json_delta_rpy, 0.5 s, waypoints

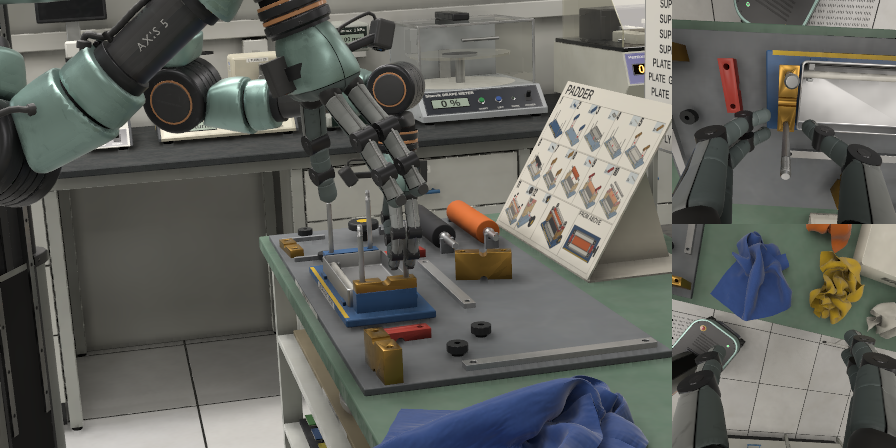R 489 -280 1136, 31 7 -95, 67 -72 17, 126, tips 0 -75 146, 12 74 147, -12 74 147. L 390 268 923, -2 -4 -100, -45 89 -3, 34, tips 0 29 145, 12 -22 147, -12 -22 146. Base. Camera 740 -1221 1332, -28 93 -23, 96 27 -5

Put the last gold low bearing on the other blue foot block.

{"right": {"position": {"x": -0.3, "y": 0.0, "z": 0.1}, "thumb": {"thumb_x": 0.0, "thumb_y": 0.1, "thumb_z": 0.0}, "index": {"index_x": 0.0, "index_y": -0.1, "index_z": 0.1}, "middle": {"middle_x": 0.0, "middle_y": -0.1, "middle_z": 0.0}}, "left": {"position": {"x": -18.0, "y": 10.8, "z": 76.3}, "rotation": {"roll": 0.4, "pitch": 0.2, "yaw": -10.8}, "grip": 0.31, "thumb": {"thumb_x": 0.0, "thumb_y": 1.0, "thumb_z": 0.5}, "index": {"index_x": 0.0, "index_y": -5.4, "index_z": -0.1}, "middle": {"middle_x": 0.0, "middle_y": -5.4, "middle_z": -0.1}}}
